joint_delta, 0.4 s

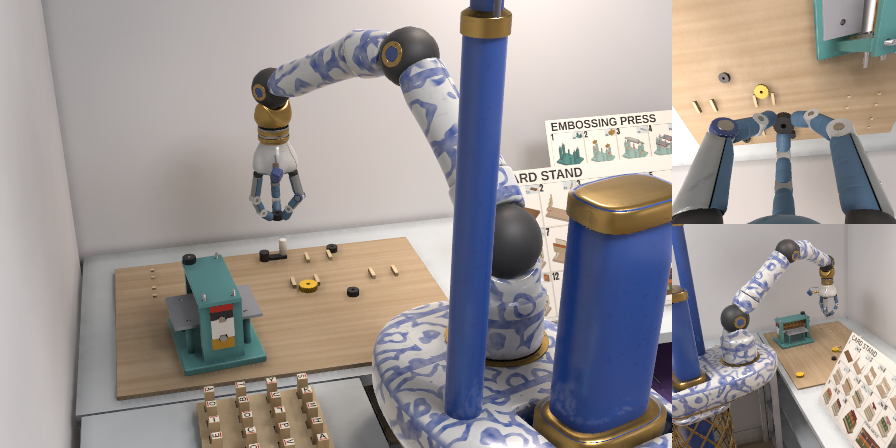R joints 3 44 25 75 -19 65 -13, 605 116 198, 0 0 -100, 80 61 0, 19, tips 0 -18 146, 15 9 146, -15 8 146. Torso joints 577. Base. Camera -880 794 935, 79 -43 -43, -48 -88 -1

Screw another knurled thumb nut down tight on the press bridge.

R511498520497488514508485t500512495i485492492m515492491 B500500500
